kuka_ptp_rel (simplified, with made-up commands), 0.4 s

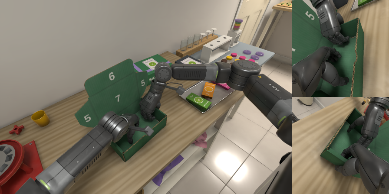R joints 90 36 -84 85 104 -73 -49, 507 -118 16, 2 -18 -98, -9 98 -18, 4, tips 15 34 125, 20 53 120, 5 53 121, -13 52 116, -28 53 109. L joints 96 32 -97 103 72 -50 29, 495 9 16, 0 0 -100, -64 77 0, 69, tips 15 -6 124, 21 -91 125, 4 -88 124, -13 -89 122, -28 -91 109. Torso joints 230. Base. Camera 167 178 585, 57 -43 -70, -63 -77 -4

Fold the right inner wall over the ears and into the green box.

R: PTP_REL {A1 -2.52, A2 3.33, A3 2.82, A4 -0.21, A5 6.27, A6 3.04, A7 -5.55}
R: GRIP(0.3)
R: SET_thumb({thumb_x 1.9, thumb_y 13.7, thumb_z -7.6})
R: SET_middle({middle_x -0.5, middle_y 1.4, middle_z 0.4})
R: SET_ring({ring_x 0.3, ring_y 0.0, ring_z -0.3})
R: SET_little({little_x 0.6, little_y -1.5, little_z -0.9})
L: PTP_REL {A1 -0.08, A2 0.04, A3 -0.04, A4 0.00, A5 -0.06, A6 0.07, A7 -0.01}
L: GRIP(67.2)
